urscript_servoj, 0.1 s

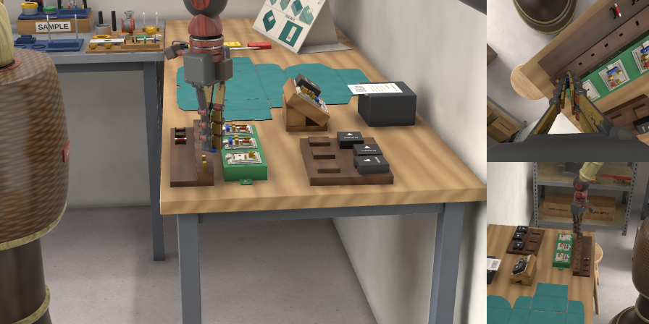R joints 11 15 39 101 0 25 18, 500 -90 77, 0 0 -100, 49 87 0, 7. Torso joints 229. Base. Camera 569 -1565 603, 0 93 -36, 100 0 -1
servoj([0.1909, 0.2573, 0.6830, 1.7677, 0.0023, 0.4283, 0.3212])
rq_move(242)
set_torso([0.229])
set_base([0.000, 0.000, 0.0000])

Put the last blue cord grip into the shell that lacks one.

servoj([0.1746, 0.2919, 0.6689, 1.7244, 0.0061, 0.4473, 0.7297])
rq_move(255)
